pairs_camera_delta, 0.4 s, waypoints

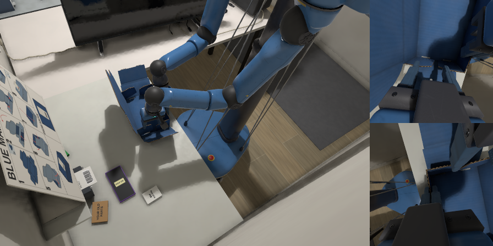R -94 -51 1223, 9 83 55, -91 30 -30, 7. L -150 0 1144, -16 44 88, 91 -28 31, 60. Base. Camera 1877, 11 -51 -85

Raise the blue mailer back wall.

R: position x=-2 y=+3 z=+3 rotation rx=+0.0 ry=+0.2 rz=-0.1 grip=+23 | L: position x=+8 y=+2 z=+12 rotation rx=+0.6 ry=+1.2 rz=-0.4 grip=+1 | base forward=+0 left=+0 turn_left=+0.0
